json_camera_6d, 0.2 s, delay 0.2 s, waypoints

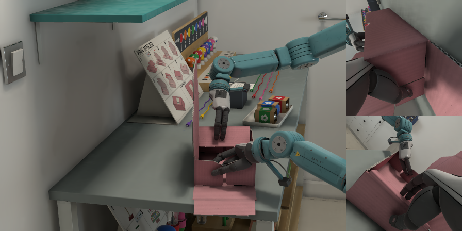R 142 57 1731, -8 99 7, -9 6 -99, 47, tips 15 17 124, 21 77 125, 4 80 125. L 113 148 1527, -86 50 13, 3 31 -95, 0, tips 14 -41 124, 20 -52 125, 2 -53 124. Base. Camera 653, -3 -95 -30
{"right": {"position": [0.142, 0.057, 1.731], "rotation": [0.993, 0.082, -0.085, -0.090, 0.062, -0.994], "gripper": 0.047, "thumb": [0.015, 0.017, 0.124], "index": [0.021, 0.077, 0.125], "middle": [0.004, 0.080, 0.125]}, "left": {"position": [0.113, 0.148, 1.527], "rotation": [0.516, 0.809, 0.281, 0.031, 0.311, -0.950], "gripper": 0.000, "thumb": [0.014, -0.041, 0.124], "index": [0.020, -0.052, 0.125], "middle": [0.002, -0.053, 0.124]}, "base": [0.000, 0.000, 0.000]}

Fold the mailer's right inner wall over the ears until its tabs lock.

{"right": {"position": [0.139, 0.064, 1.737], "rotation": [0.983, 0.171, -0.060, -0.088, 0.166, -0.982], "gripper": 0.038, "thumb": [0.015, 0.023, 0.123], "index": [0.021, 0.073, 0.124], "middle": [0.004, 0.077, 0.124]}, "left": {"position": [0.113, 0.159, 1.528], "rotation": [0.519, 0.808, 0.279, 0.036, 0.305, -0.952], "gripper": 0.001, "thumb": [0.025, -0.079, 0.101], "index": [0.020, -0.031, 0.114], "middle": [0.005, -0.040, 0.117]}, "base": [0.000, 0.000, 0.000]}
